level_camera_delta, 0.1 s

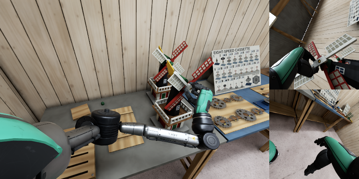R 446 675 -208, 0 100 1, 48 -1 88, 96, tips 15 -12 123, 21 106 124, 4 106 125, -13 107 122, -28 104 102. L 233 289 426, -36 -2 93, -65 72 -23, 9, tips 15 -30 124, 15 -63 126, 6 -45 62, -10 -43 56, -22 -42 51. Base. Head 29 34. Camera 1466, 0 58 82, 100 1 0

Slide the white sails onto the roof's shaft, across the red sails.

R500500500t500500500i500500500m500500500r500500500l500500500 L500500500500500500491t503478492i504522492m500500500r500500500l500500500 B500500500
